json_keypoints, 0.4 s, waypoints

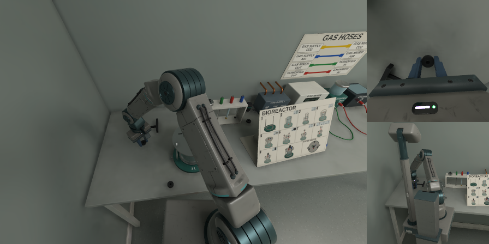R 473 373 47, 2 0 -100, -74 67 -1, 29. Base. Camera 2 151 734, 67 0 -74, 1 -100 0
{"arm": {"points": [471.1, 373.2, 166.9, 490.9, 356.4, 47.3, 454.9, 389.1, 46.6]}, "base": [0.0, 0.0, 0.000]}

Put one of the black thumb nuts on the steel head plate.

{"arm": {"points": [476.1, 329.1, 266.3, 498.3, 328.0, 146.5, 455.7, 328.1, 146.1]}, "base": [0.1, 0.0, 0.000]}
